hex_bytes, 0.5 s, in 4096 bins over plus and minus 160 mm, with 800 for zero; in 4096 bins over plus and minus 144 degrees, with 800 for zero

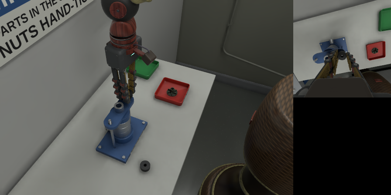R -57 494 485, 0 100 1, 57 0 82, 30. Camera 670, 0 73 68, 100 0 0

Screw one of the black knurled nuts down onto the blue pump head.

8057F48067FF803B98D0A
